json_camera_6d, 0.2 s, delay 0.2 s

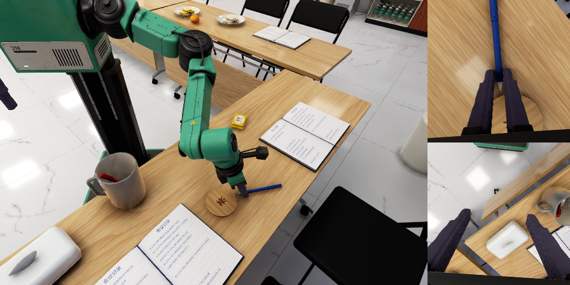R -458 -79 461, -2 69 72, 100 -3 5, 80. L 87 139 660, 32 59 74, 22 71 -67, 12. Camera 1337, 1 -69 -72
{"right": {"position": [-0.458, -0.079, 0.461], "rotation": [-0.050, -0.723, 0.689, 0.999, -0.026, 0.045], "gripper": 0.080}, "left": {"position": [0.087, 0.139, 0.660], "rotation": [0.920, -0.380, -0.096, 0.224, 0.710, -0.668], "gripper": 0.012}}

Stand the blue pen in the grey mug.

{"right": {"position": [-0.458, -0.078, 0.461], "rotation": [-0.050, -0.723, 0.689, 0.999, -0.027, 0.045], "gripper": 0.080}, "left": {"position": [0.085, 0.133, 0.654], "rotation": [0.922, -0.375, -0.092, 0.223, 0.711, -0.667], "gripper": 0.000}}
